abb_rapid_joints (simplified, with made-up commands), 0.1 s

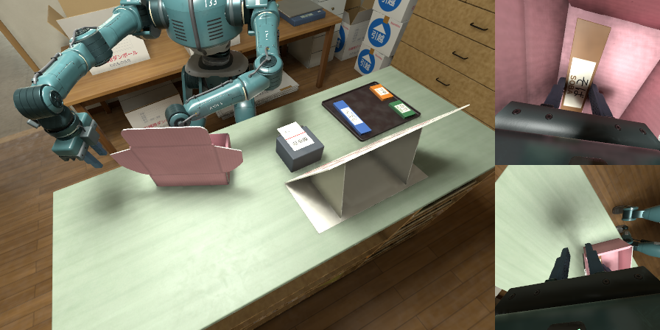R joints 95 8 -77 21 80 -105 -80, 630 -206 191, -11 0 -99, -99 -5 11, 30. L joints 78 8 -90 68 71 -80 -24, 549 -1 25, 17 0 -99, -98 -6 -17, 44. Torso joints 351. Base. Camera 1029 248 695, -60 -8 -80, -5 100 -6
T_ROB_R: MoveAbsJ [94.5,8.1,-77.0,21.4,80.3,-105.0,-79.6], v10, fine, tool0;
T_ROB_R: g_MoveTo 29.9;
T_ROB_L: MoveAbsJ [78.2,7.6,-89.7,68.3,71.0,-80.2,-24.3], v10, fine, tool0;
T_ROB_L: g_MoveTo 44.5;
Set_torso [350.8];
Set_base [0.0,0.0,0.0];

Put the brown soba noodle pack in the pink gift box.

T_ROB_L: MoveAbsJ [78.2,7.7,-89.6,68.4,71.0,-80.3,-24.3], v10, fine, tool0;
T_ROB_L: g_MoveTo 40.3;
Set_base [0.1,-0.1,0.0];
